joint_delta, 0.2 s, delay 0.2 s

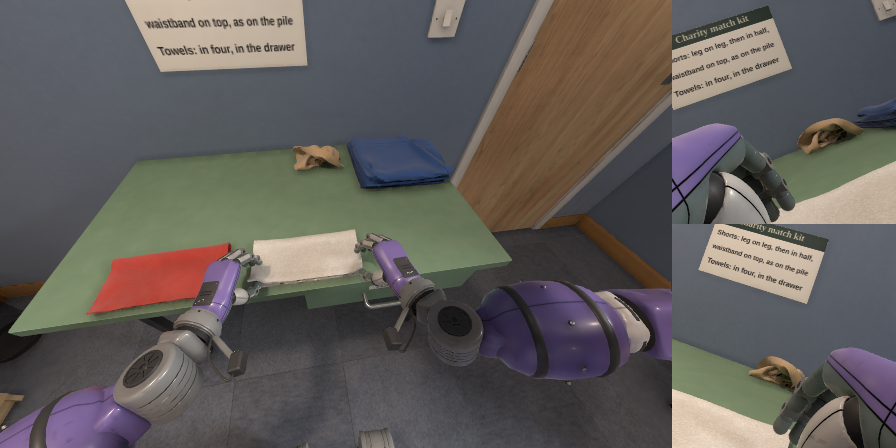R joints 73 62 -96 135 -42 -62 117, 437 -110 817, 54 35 -77, 82 0 57, 33, tips 15 23 124, 21 71 126, 4 71 125, -12 71 122. L joints 25 53 -40 135 -33 -45 88, 439 121 817, 55 -31 -78, -82 0 -57, 33, tips 15 -23 124, 21 -70 126, 4 -70 125, -12 -71 122. Torso joints 369. Base. Head -9 49. Camera 182 -12 1245, 65 -10 -75, -15 -99 0

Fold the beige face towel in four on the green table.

R502517499533542481466500t500500500i500500500m500500501r500500500 L496528501532542467485501t500501500i500500500m500500500r500500500
